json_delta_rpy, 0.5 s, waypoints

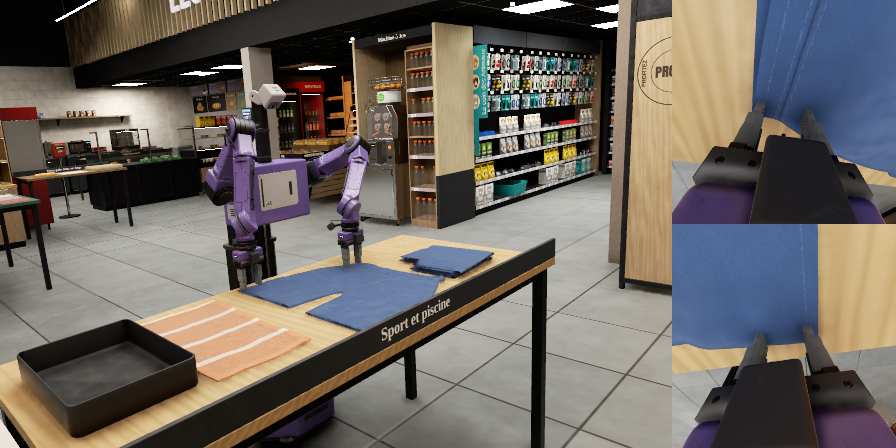R 371 -348 819, 0 0 -100, 1 -100 0, 53. L 488 37 819, 0 0 -100, 0 -100 0, 53. Base. Camera 1815 -1330 1361, -70 68 -20, 71 70 -7

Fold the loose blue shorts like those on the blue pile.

{"right": {"position": {"x": 0.1, "y": -0.1, "z": -6.0}, "rotation": {"roll": -0.2, "pitch": 0.3, "yaw": -0.4}, "grip": 0.53}, "left": {"position": {"x": -0.3, "y": -0.2, "z": -6.6}, "rotation": {"roll": -0.1, "pitch": -0.1, "yaw": -0.1}}}
